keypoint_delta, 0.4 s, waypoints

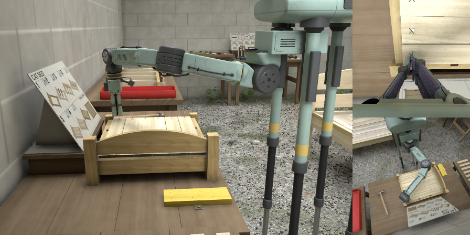R -262 369 1452, 4 100 -3, 8 -3 -100, 2. Base. Camera 489, 0 26 96, 100 1 0

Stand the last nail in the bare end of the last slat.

R501512498499501495499501504
